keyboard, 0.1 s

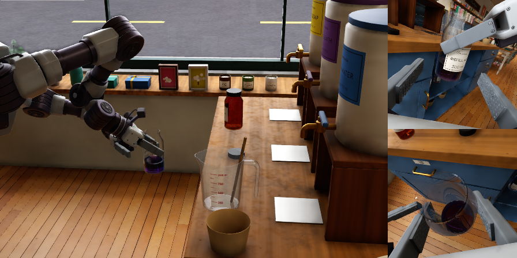R -133 682 1418, 71 64 29, 37 0 -93, 67. L -187 712 1475, 56 -1 -83, -83 0 -56, 98. Camera 719, -1 40 92, 100 2 0

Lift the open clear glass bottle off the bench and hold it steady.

R> x9 L> f1 s1
